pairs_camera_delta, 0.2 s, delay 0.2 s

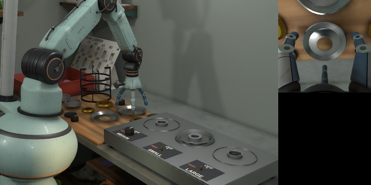R -34 64 1975, -1 96 28, -8 -28 96, 142, tips 0 -82 146, 70 41 146, -71 41 146. Base. Camera 673, 1 -96 -29

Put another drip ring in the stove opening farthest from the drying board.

position x=+0 y=+17 z=+5 rotation rx=+0.1 ry=+0.1 rz=+0.0 grip=-11 thumb thumb_x=+0 thumb_y=+11 thumb_z=+1 index index_x=-7 index_y=-4 index_z=+2 middle middle_x=+8 middle_y=-5 middle_z=+2
